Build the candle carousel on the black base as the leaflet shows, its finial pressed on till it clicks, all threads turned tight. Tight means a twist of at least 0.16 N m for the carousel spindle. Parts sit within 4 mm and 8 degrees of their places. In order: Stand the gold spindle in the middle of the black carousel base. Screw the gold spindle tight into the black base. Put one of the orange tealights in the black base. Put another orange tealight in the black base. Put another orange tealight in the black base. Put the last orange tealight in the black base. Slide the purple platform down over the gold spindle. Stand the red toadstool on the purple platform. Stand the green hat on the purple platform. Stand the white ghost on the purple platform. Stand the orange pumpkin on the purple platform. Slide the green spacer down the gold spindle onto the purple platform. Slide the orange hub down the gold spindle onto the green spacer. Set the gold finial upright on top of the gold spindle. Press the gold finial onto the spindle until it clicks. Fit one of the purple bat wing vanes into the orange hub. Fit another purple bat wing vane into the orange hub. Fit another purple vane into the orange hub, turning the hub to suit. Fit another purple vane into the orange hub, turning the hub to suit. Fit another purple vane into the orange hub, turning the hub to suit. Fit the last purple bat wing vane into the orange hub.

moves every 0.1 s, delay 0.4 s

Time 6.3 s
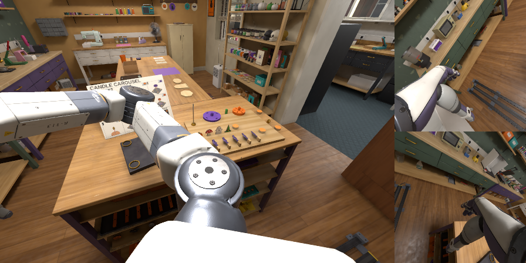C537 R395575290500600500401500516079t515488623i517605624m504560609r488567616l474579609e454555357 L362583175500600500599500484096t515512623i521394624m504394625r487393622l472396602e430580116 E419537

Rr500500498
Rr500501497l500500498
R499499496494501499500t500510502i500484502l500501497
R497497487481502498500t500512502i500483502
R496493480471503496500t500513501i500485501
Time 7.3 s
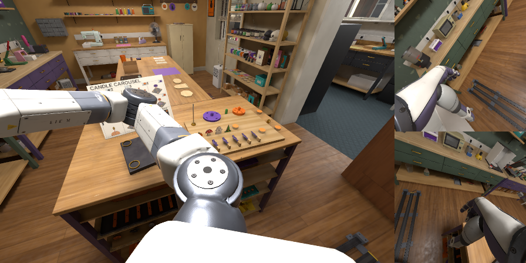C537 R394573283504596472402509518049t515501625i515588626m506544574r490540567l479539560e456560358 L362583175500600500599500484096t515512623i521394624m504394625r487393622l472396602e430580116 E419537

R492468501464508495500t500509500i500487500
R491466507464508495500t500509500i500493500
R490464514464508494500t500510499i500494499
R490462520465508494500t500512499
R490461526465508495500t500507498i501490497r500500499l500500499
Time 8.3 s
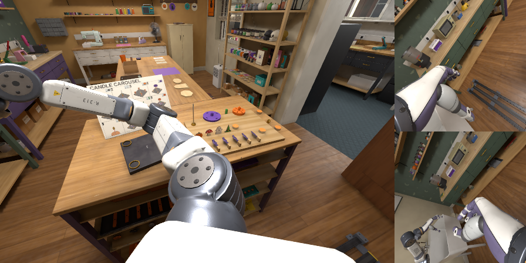C537 R385538284494502400411545506006t515529624i516559624m506544574r490540566l478539560e471574364 L362583175500600500599500484096t515512623i521394624m504394625r487393622l472396602e430580116 E419537

R497472555468508496500t499495503i498509503m500500501r500500501l500500501
R499475558469507497500t499496502
R501479560470507498500
R502483560471507499500
R503486558473506499500t500499500
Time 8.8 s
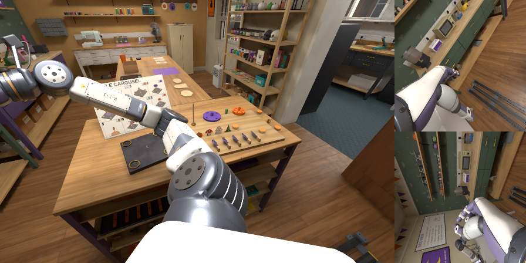C537 R381518309479447418415551489000t516537622i517553623m506544573r490540565l479539559e480580366 L362583175500600500599500484096t515512623i521394624m504394625r487393622l472396602e430580116 E419537

R505490552477505499500
R505493543481504500500
R505495533485504500500
R503497522490502500500
R501498510495501500500
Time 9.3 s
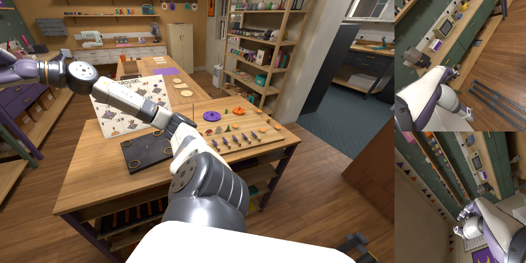C537 R381507341469415456414545475006t515532624i515561626m506544574r490540566l479539559e486585366 L362583175500600500599500484096t515512623i521394624m504394625r487393622l472396602e430580116 E419537

R500499503
hold
hold
R500500501
R502499511496501500500
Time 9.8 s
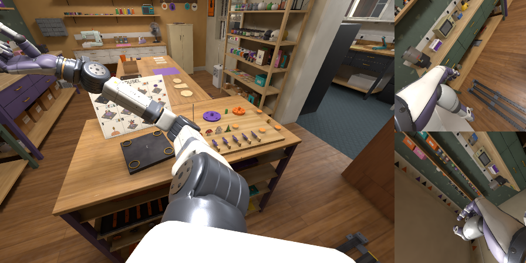C537 R383505354467409475413540470006t515531624i515561626m506544574r490540566l479539559e488587366 L362583175500600500599500484096t515512623i521394624m504394625r487393622l472396602e430580116 E419537

R505497529488503500500
R510497552479506500500
R517498576470508501500
R526502595462510502500
R537510610455511504500
R549520617451512507500
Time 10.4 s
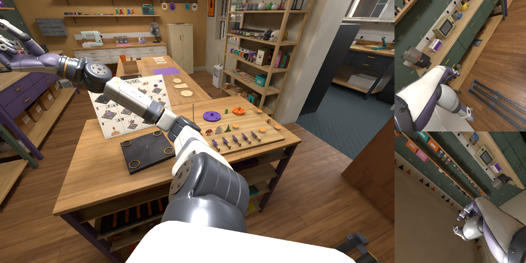C537 R384505363467407486412536469006t515531624i515561626m506544574r490540566l479539559e490588366 L362583175500600500599500484096t515512623i521394624m504394625r487393622l472396602e430580117 E419537

R561530620448513510500
R571539614447513513500e526501501
R576544602448513516500e524500500
R575547584452512517500e522498500
R572547567457512518500e520499499
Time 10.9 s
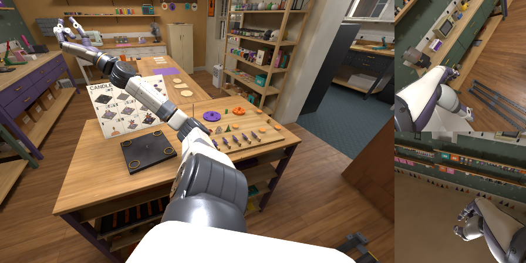C537 R403510417477421557405506469006t515531624i515561626m506544574r490540566l479539559e501589366 L362583175500600500599500484096t515512623i521394624m504394625r487393622l472396602e430580116 E419537

R563542550464511516500e517498499
R552535535470509514500e513497500
R538525522478507511500e510497500
R523516512486505508500e506498500
R510507505
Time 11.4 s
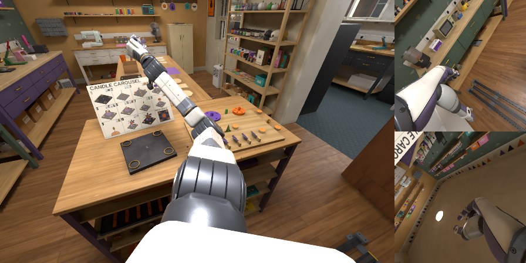C537 R441535463506488599407464502006t515531624i515561626m506544574r490540566l479539559e512589366 L362583175500600500599500484096t515512623i521394624m504394625r487393622l472396602e430580116 E419537

R503502502498501501500
hold
R500500500
hold
R500500500
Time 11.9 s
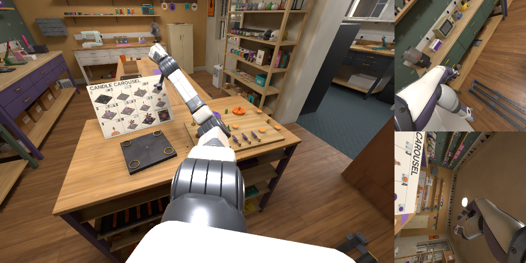C537 R455546472514517598413454521006t515531624i515561626m506544574r490540566l479539559e515588366 L362583175500600500599500484096t515512623i521394624m504394625r487393622l472396602e430580116 E419537

R504503502497501501500
R514510506492503504500e504499500
R526518511486505509500e508497500
R537526513479506513500e512495500
R545532513473508517500e515492500
R550535509469510521500e517491500
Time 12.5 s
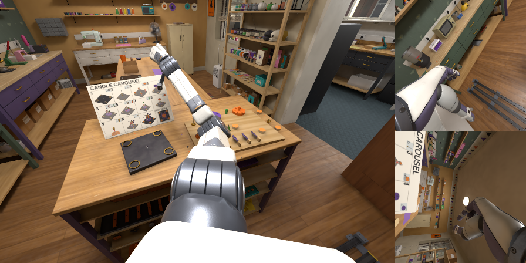C537 R457548473516522596415454525006t515531624i515561626m506544574r490540566l479539559e516587366 L362583175500600500599500484096t515512623i521394624m504394625r487393622l472396602e430580117 E419537

R551535502466512524500e518489500
R548532494464512526500e518487500
R542526487463511527500e517484500
R535520481464511527500e517483500
R527512476466510525500e515483500
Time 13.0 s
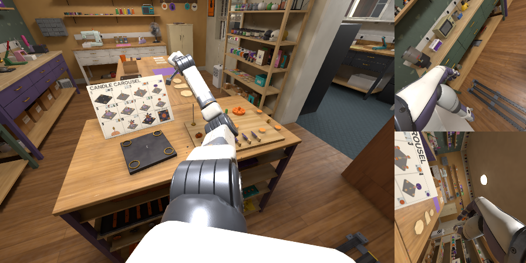C537 R480566477514568572438450560006t515531624i515561626m506544574r490540566l479539559e524584366 L362583175500600500599500484096t515512623i521394624m504394625r487393622l472396602e430580116 E419537

R519504474469508522500e511483501
R512498474472506520500e509484500
R507496477477504516500e506487500
R504494481482503512500e503489501
R502495487488501508500e502493500
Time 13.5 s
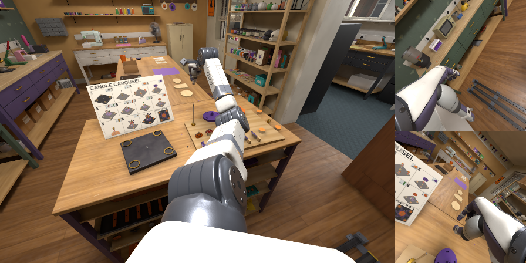C537 R495575465482597519469476592006t515531624i515561626m506544574r490540566l479539559e532576366 L362582175500600500599500484096t515512623i521394624m504394625r487393622l472396602e430580116 E419537

R501497493494500504500e502496500
hold
R500499500499500500500
R500500500
hold
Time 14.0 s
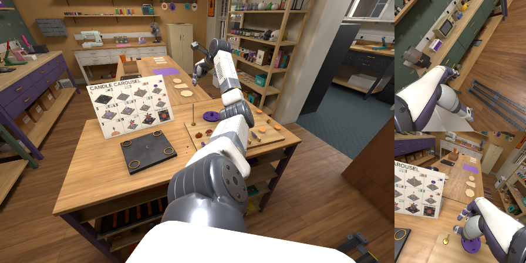C537 R497573455463593494476497597006t515531624i515561626m506544574r490540566l479539559e534572366 L362583175500600500599500484096t515512623i521394624m504394625r487393622l472396602e430580116 E419537

R500502500
R500512500
R501527500
R501543500
R501555501500500501500
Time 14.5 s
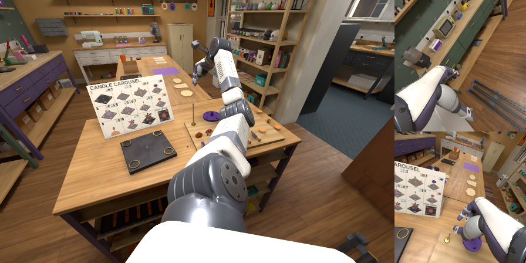C537 R497573455463593493476498597006t515531624i515561626m506544574r490540566l479539559e534571366 L362582175500600500599500484096t515512623i521394624m504394625r487393622l472396602e430580117 E419537

R500562501
R500565500e508528486
R500561499e507524487
R501556499e504520489
R500545500
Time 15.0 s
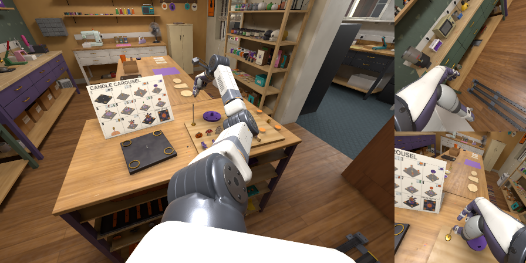C537 R497595455463593493476498597006t515531624i515561626m506544574r490540566l479539559e538582361 L362582175500600500599500484096t515512623i521394624m504394625r487393622l472396602e430580117 E419537

R500534500
R500520500
R500508500
R500501500
hold
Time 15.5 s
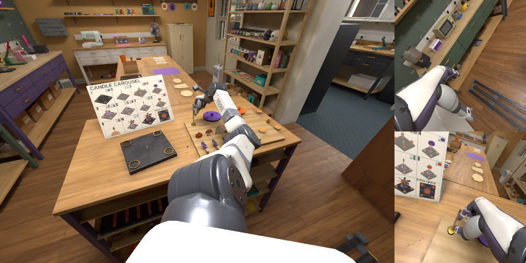C537 R497621455463593493476498597006t515531624i515561626m506544574r490540566l479539559e539592356 L362583175500600500599500484096t515512623i521394624m504394625r487393622l472396602e430580116 E419537

hold
R499508500
R497517500
R496523499
R496521500500501499500
R497517500
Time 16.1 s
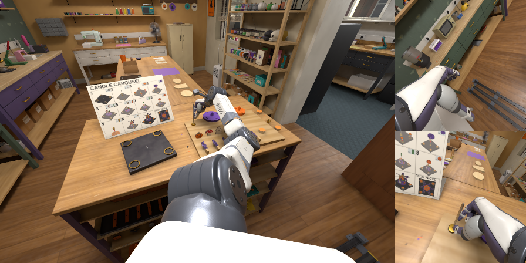C537 R497624455463593493476498597006t515531624i515561626m506544574r490540566l479539559e539593356 L362583175500600500599500484096t515512623i521394624m504394625r487393622l472396602e430580116 E419537

R498511500
R499507499
hold
hold
hold
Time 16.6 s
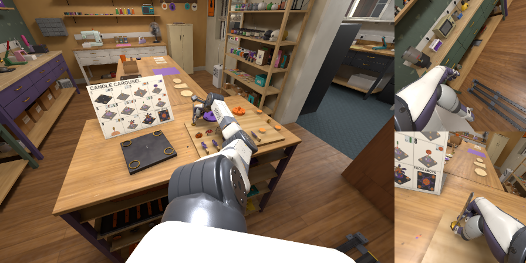C537 R495633455464593493477498597006t515531624i515561626m506544574r490540566l479539559e537596355 L362583175500600500599500484096t515512623i521394624m504394625r487393622l472396602e430580116 E419537

Rt500505500i501494500
hold
Rt500505500i501494500
Rt500505500i501494500
Rt500505500i500497500
Rt500505500i500499499
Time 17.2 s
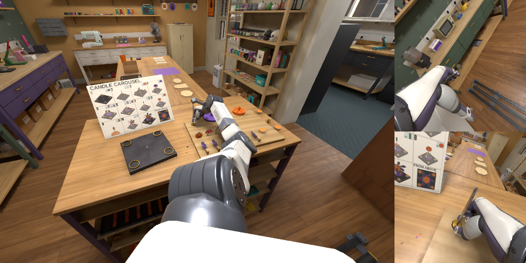C537 R495635455464593493477498597003t515533624i516559626m506544574r490540566l479539559e537597355 L362583175500600500599500484096t515512623i521394624m504394625r487393622l472396602e430580116 E419537

Rt501503499i501493498
Rt501507497i502488496m500500498r500500498l500500498
Rt501510496i502485495m500500497r500500497
Ri502487496m500500497l501500497
R500498500t501511496i502489496m500500497r500500497
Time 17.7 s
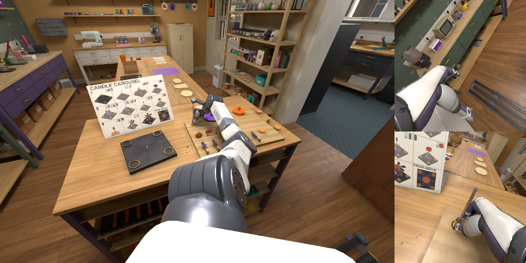C537 R495634455464593493477498597000t515538625i516556626m506544574r490540566l479539559e537597355 L362583175500600500599500484096t515512623i521394624m504394625r487393622l472396602e430580117 E419537

R500494500m500500497r500500497l501501498
R500490500m500500497l500500498
R500488500i501493497m500500497r500500497l500500498
R500486500
R500484500m500500497r500501497l500501498
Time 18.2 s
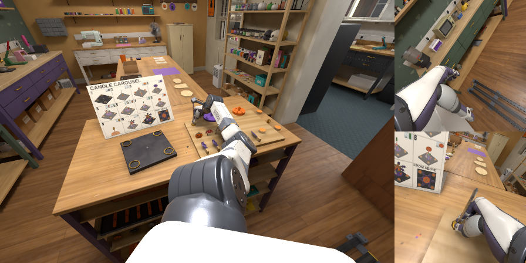C537 R495634455464593493477498597000t515537625i517552626m506544570r490540562l479539556e537597355 L362583175500600500599500484096t515512623i521394624m504394625r487393622l472396602e430580116 E419537

R500486500
Rt503513496m500500497l500501498
Ri501494498m500501498r499501499
hold
hold
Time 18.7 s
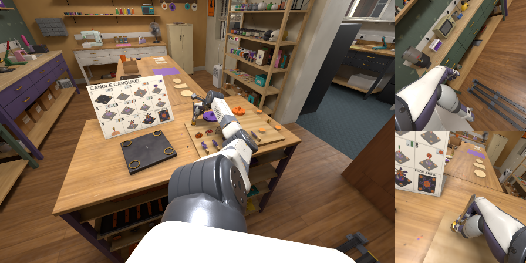C537 R495628455464593493477498597000t514535625i517550625m506544566r491541558l479540553e538595356 L362583175500600500599500484096t515512623i521394624m504394625r487393622l472396602e430580116 E419537

R491499491500499500500m500500499r500501499l500501499
R480498482500497500500
R470497473499495500500
R464497468498494500500e506507492
R459497463498492499500e505506493
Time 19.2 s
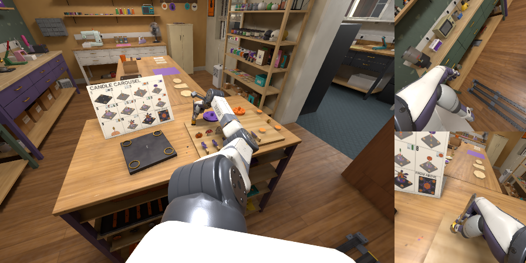C537 R495627454464593493477498597000t514535625i517551625m506545563r490542557l478541552e539595355 L362583175500600500599500484096t515512623i521394624m504394625r487393622l472396602e430580116 E419537

R456497461498491499500e503506495
R454496460498490500500e499505498
R454497460497490500500
R454496460497490500500
R455497460497490499500
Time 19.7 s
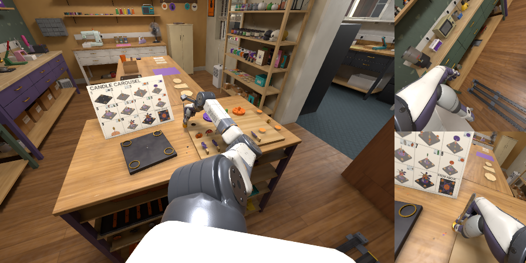C537 R478626439466593488467500594000t515535625i517551625m506545562r490542556l478542551e541599351 L362583175500600500599500484096t515512623i521394624m504394625r487393622l472396602e430580116 E419537

R455496460498490499500t503514496i501494498r500501500
R456496461498491500500
R459497464498493500500e490495508
R465498469498494500500e491493509
R475501478499496500500
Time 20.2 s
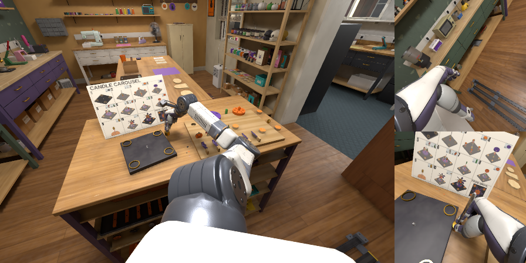C537 R454624418470593479452504587000t515535625i517551625m506545562r490542556l478542551e538600352 L362583175500600500599500484096t515512623i521394624m504394625r487393622l472396602e430580116 E419537

R485504486499498500500
R492504493
R496502497
hold
hold
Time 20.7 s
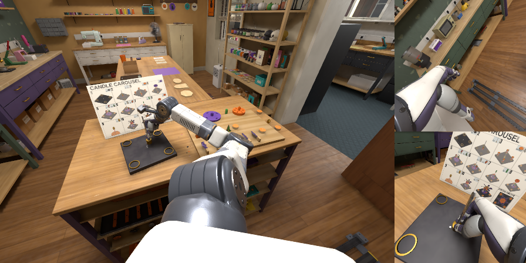C537 R437624403473593474443507582000t515536625i517552626m506545562r490543556l478542551e534598356 L362583175500600500599500484096t515512623i521394624m504394625r487393622l472396602e430580117 E419537

hold
R501501499501499502500
R502502498502499503500
R502503499
R501503500
R500504500
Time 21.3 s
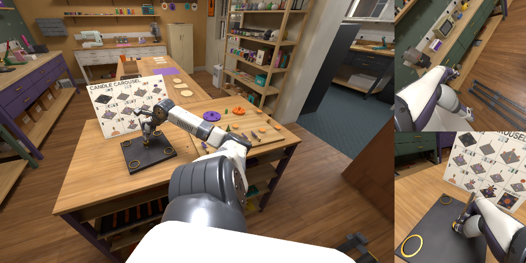C537 R435625401473592473442507581000t515536625i517552626m506545562r490543556l478542551e534599355 L362582175500600500599500484096t515512623i521394624m504394625r487393622l472396602e430580116 E419537

R500504500
R500504500
R500503500
hold
R500500500
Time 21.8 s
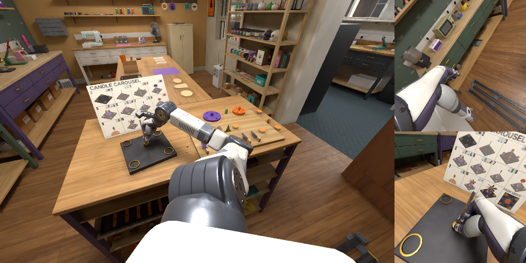C537 R436627401471592474442504581000t515536625i517552626m506545562r490543556l478542551e535600354 L362583175500600500599500484096t515512623i521394624m504394625r487393622l472396602e430580116 E419537

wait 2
Rt502507498i501497499
Rt500499500i500501500
Rt500498500i499502501
Rt500496500i499504501
Rt501491499i498516501m500499503r500499502l500499501
Rt500483499i498523500m500498505r500500504l501497503
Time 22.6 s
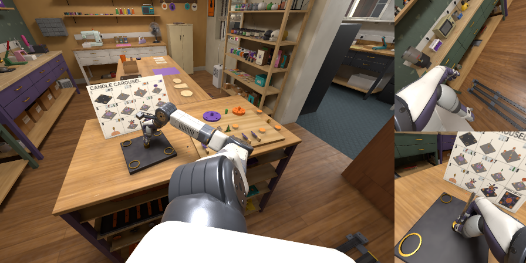C537 R436628401471592475442504581000t515535625i517552626m506545562r490543556l478542551e535601354 L362582175500600500599500484096t515512623i521394624m504394625r487393622l472396602e430580116 E419537

Rt500489500i499516499m500499508r500499504l500499504
Rt500495500m500501505r500497504l500499503
Ri500500499m500500503r500497504l500501504
Rm500500502r500498504l501499504
Rt500501500m500500502r500500502l501499504
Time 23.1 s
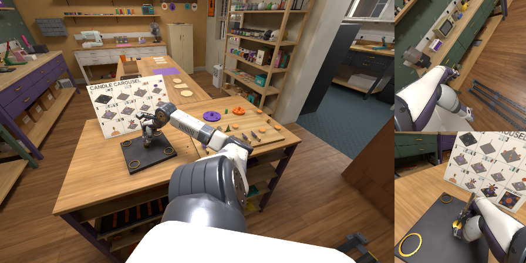C537 R436628401471592474442504581022t515520624i515572626m506543568r490542560l478540554e535601354 L362583175500600500599500484096t515512623i521394624m504394625r487393622l472396602e430580117 E419537

Rm500500502r500500502
R500501500501493501500m500500502
R500502500501480501500m500500502r500501502
R499502501502470502500
R499502501502465502500
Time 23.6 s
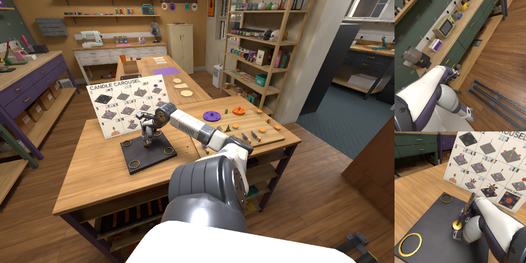C537 R436628401471592474442504581021t515521624i515573625m506543572r490540564l479539559e535601354 L362583175500600500599500484096t515512623i521394624m504394625r487393622l472396602e430580116 E419537

R499503500502465502500
R498503500501465502500
R498503500501465501500
R497503500501465501500
R498504500501466501500
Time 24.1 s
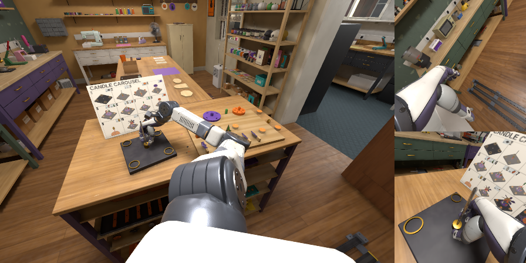C537 R436629401483592466410500544021t515521624i515573625m506543574r490540566l479539559e530597358 L362582175500600500599500484096t515512623i521394624m504394625r487393622l472396602e430580116 E419537

R498503500500468501500
R498503500500470500500e457483511
R498503500500471500500
R499502500500473500500
R498501499500480500500
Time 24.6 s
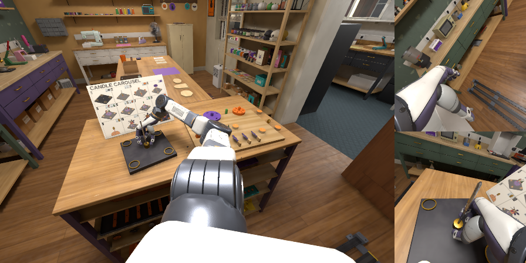C537 R436631400504593462401498486021t515521624i515573625m506543574r490540566l479539559e513589366 L362582175500600500599500484096t515512623i521394624m504394625r487393622l472396602e430580116 E419537

R498500499500490500500
hold
R501500500
hold
Rt500505500i500495500
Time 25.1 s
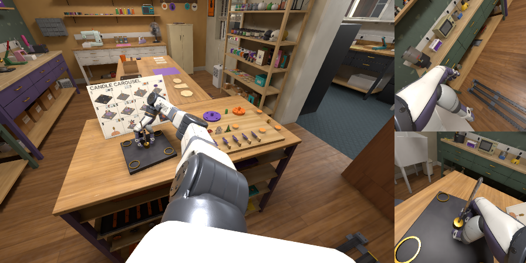C537 R436632400517593466414498450021t515521624i515573625m506543574r490540566l479539559e494585367 L363583175500600500599500484096t515512623i521394624m504394625r487393622l472396602e430580116 E419537

hold
Rt500505500i500495500
Rt500504500i500495500
Rt500504500i500495500
Rt500499500i500497500
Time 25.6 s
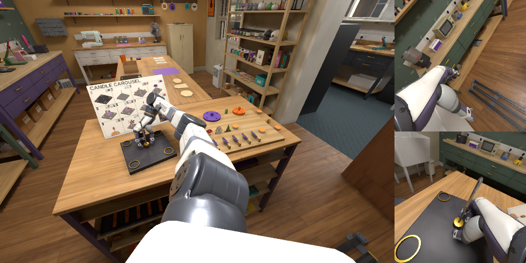C537 R436632400518592466414498449016t515525624i515569625m506543574r490540566l479539559e494585367 L362583175500600500599500484096t515512623i521394624m504394625r487393622l472396602e430580116 E419537

Rt500507498i501492498r500500499
Rt501515495i502485495m500500497r500500497l500500498
R500500500501502500500t502521493i503480493l501500497
R501500500501509500500t502520494m500500497r500500497
R502500501500517500500t502521494m500500497r500500497l501501497
R502500501500523500500m500500497r500500497
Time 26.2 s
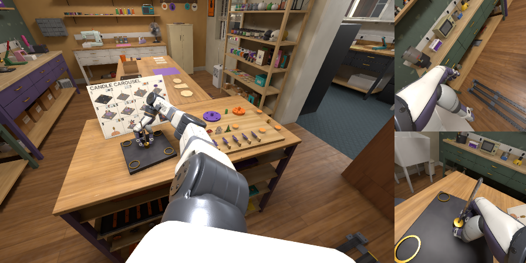C537 R436632400518592466414498449011t515528624i515565625m506543573r490540565l479539559e494585367 L362583175500600500599500484096t515512623i521394624m504394625r487393622l472396602e430580116 E419537

R501500500500526500500m500500497r500500497l500500498e540512495
R501500500500526500500m500500497r500500497l500500498e536520489
R502501500500531501500e535532482
R502501500500539501500m500500497r500501497l500501498
R504501500500545501500e544531472
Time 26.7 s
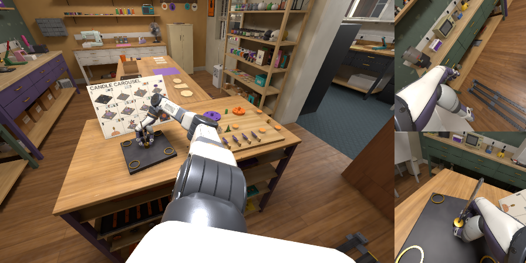C537 R436632400508593463403499477011t514528624i515565625m506543568r491540561l479540555e509587367 L362583175500600500599500484096t515512623i521394624m504394625r487393622l472396602e430580116 E419537

R504501499501549500500e541527471
R503501499501550500500m500501498r499501499l500501499e534524471
R503501498500551501500
R502501498500551501500
R502501498500552501500t502520494m500501500r500501499e493528478
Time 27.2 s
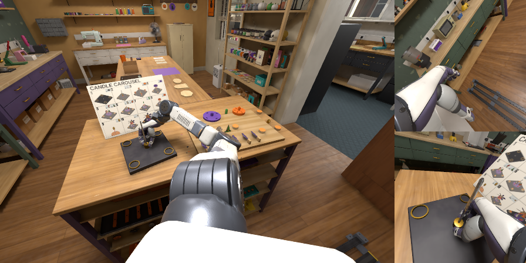C537 R436632400482593468411498545010t515528624i515565625m507543564r491541557l479540552e529602355 L362583175500600500599500484096t515512623i521394624m504394625r487393622l472396602e430580117 E419537

R501501498501553501500
R501500497501554501500
R500500497501554500500
R500500498500553500500e446516498
R499500498500549500500
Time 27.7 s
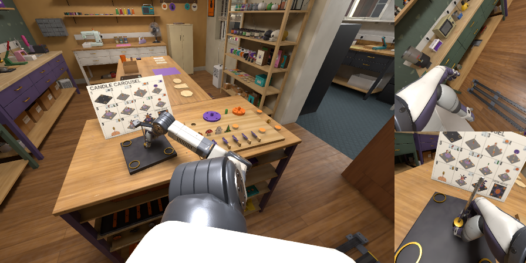C537 R436632400462593495480497598011t516528624i515565625m507545563r490542556l478541551e531615343 L362583175500600500599500484096t515512623i521394624m504394625r487393622l472396602e430580117 E419537

R499500499500538499500
R500500500500527499500
R501500500500514499500
hold
R501500501
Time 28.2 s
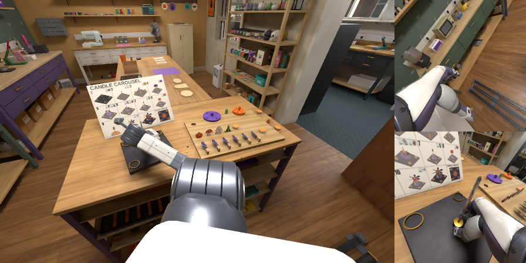C537 R436632400471592526560497580011t515528624i515565625m507545563r490542556l478541551e506624340 L363583175500600500599500484096t515512623i521394624m504394625r487393622l472396602e430580117 E419537

R501500501500500500500
hold
hold
Rt501510497i502490497
R500499500500497499500t501500500i500499500
R500499501499491500500t500498500i500502500
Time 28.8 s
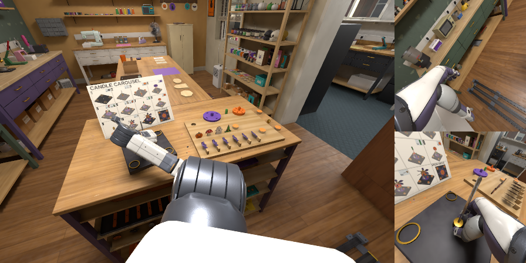C537 R436632400475592530570496571011t515528624i515565625m507545563r490542556l478541551e501624340 L362583175500600500599500484096t515512623i521394624m504394625r487393622l472396602e430580117 E419537

R501500501499482500500t500496500i500504500e524497504
R502500502499469500500t499494500i500506500m500500502r500499502l500499502
R502501503499458500500i500506500m500499507r500497503l500499504
R501500503498450500500t500497500i500503500m500498507r500498506l500499503
R501500503498447500500m500499507l501499505e551479507
R500499504499446500500m500500505r500500503
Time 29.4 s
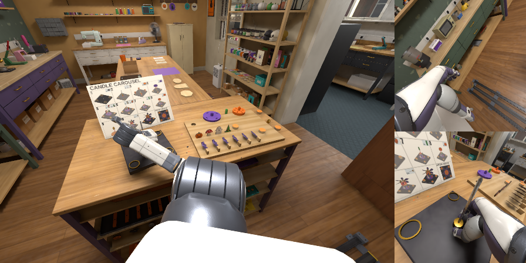C537 R436632400470592524557497582017t516525624i515568625m507545563r490542556l478541551e510623341 L362583175500600500599500484096t515512623i521394624m504394625r487393622l472396602e430580116 E419537

R499499504500446501500t500501500r500500502l501499504
R499499504499447502500r500500502l500500502
R498499504499448502500r500500502
R497499504500448502500m500500501r500500502l500500501e488475525
R497499503500449502500e473479526
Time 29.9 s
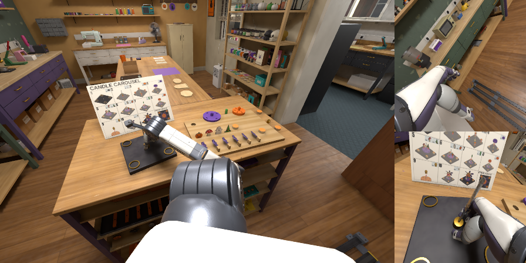C537 R436633400465593491473500596022t515521624i515572625m507544573r490540563l479539558e532612346 L362583175500600500599500484096t515512623i521394624m504394625r487393622l472396602e430580116 E419537

R496499502499450502500
R496499501499452501500
R497499501500457501500
R498499501500464501500
R498499500500469501500
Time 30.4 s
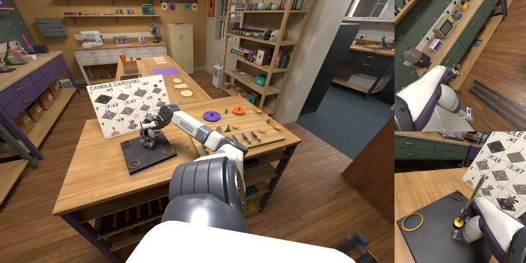C537 R436632400485592465407500538021t515522624i515572625m507544574r490540565l479539560e525599359 L362583175500600500599500484096t515512623i521394624m504394625r487393622l472396602e430580116 E419537

R499499500500472501500e459482508
R499500500500475500500
R499499500501480500500
R498499499500488500500
hold
